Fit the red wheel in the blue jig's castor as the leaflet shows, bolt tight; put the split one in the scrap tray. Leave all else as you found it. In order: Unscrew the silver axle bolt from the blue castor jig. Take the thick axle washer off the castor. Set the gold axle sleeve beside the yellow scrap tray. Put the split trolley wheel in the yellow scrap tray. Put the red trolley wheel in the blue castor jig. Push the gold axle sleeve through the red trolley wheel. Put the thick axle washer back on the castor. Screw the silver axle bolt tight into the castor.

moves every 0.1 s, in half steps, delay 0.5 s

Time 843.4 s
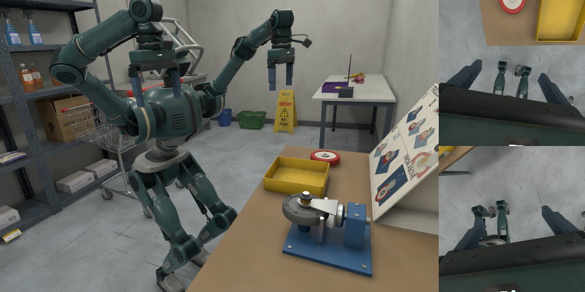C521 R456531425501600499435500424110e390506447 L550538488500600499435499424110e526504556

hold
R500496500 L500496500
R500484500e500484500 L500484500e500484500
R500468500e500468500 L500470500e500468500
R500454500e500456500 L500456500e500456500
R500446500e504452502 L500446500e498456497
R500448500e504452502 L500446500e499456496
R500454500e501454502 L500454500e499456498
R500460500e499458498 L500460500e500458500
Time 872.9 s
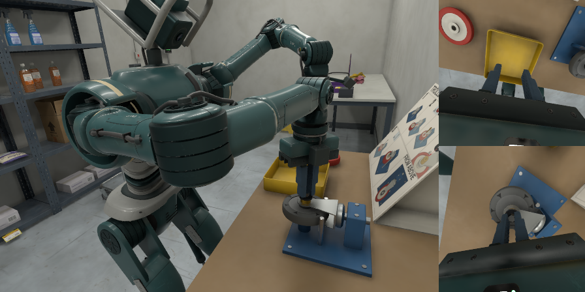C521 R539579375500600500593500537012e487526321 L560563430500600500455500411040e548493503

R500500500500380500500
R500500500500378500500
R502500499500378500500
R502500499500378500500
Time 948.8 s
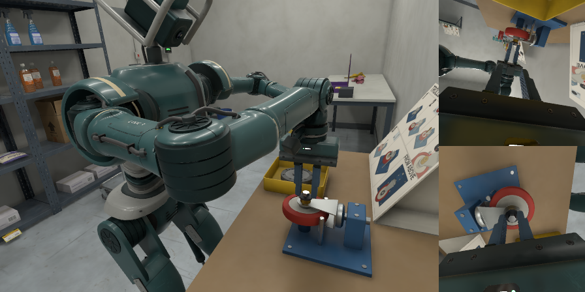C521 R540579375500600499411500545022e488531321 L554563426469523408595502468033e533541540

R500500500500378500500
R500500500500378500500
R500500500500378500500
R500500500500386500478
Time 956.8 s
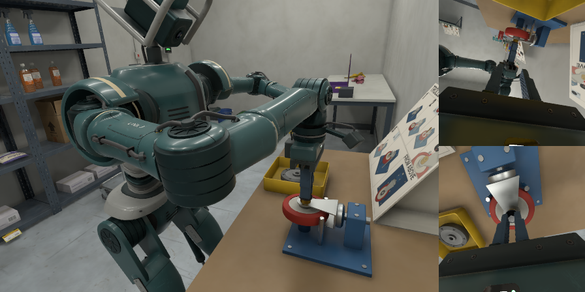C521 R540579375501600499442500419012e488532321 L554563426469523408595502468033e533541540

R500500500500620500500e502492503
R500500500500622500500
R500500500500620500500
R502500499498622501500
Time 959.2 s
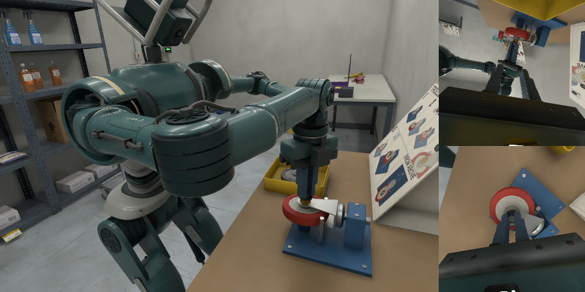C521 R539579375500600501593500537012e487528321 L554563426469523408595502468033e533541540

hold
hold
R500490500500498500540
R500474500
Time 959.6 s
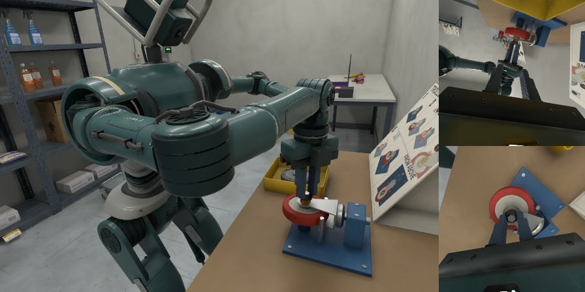C521 R540579375500600501593500537025e487528321 L554563426469523408595502468033e533541540

R495454497
R484442490
R464442478
R443450461
R427460451
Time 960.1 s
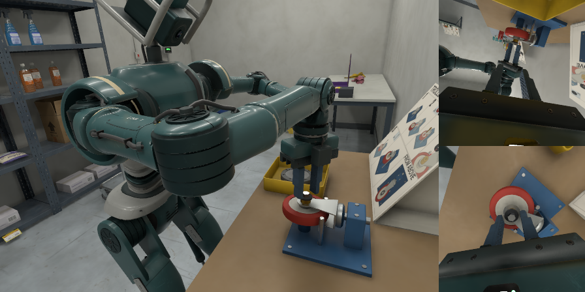C521 R540578375499600501593500537037e487528321 L554563426469523408595502468033e533541540

R426466449
R438474458
R453480466
R471488480
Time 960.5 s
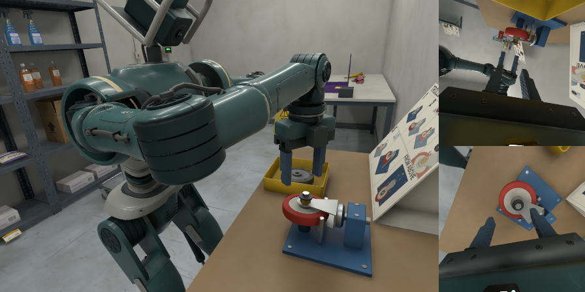C521 R535567372500600501593500537070e484523319 L554563426469523408595502468033e533541540

R487496493498500501500
R497500500
hold
hold
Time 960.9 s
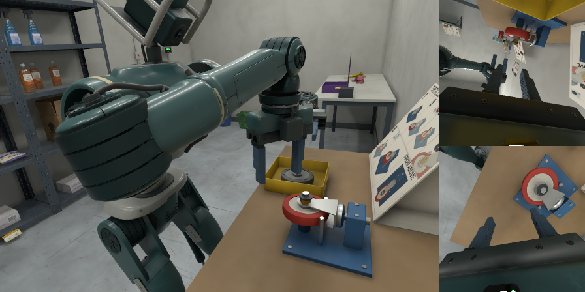C521 R520560362500600501593499537070e471521310 L554563426469523408595502468033e533541540

hold
hold
hold
hold
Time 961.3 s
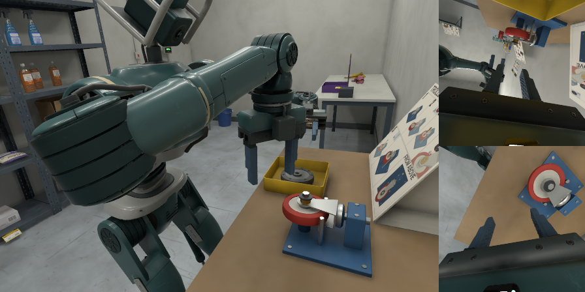C521 R518559361500600500593500537070e467521308 L554563426469523408595502468033e533541540

hold
hold
hold
hold
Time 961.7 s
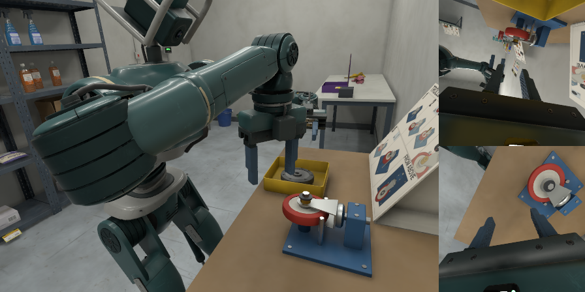C521 R518559361500600500593500537070e467521308 L554563426469523408595502468033e533541540

hold
hold
hold
hold
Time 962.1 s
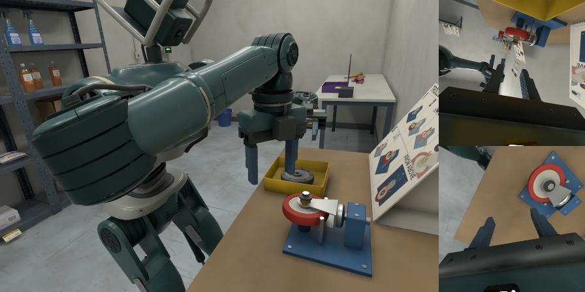C521 R518559361500600500593500537070e467521308 L554563426469523408595502468033e533541540

done
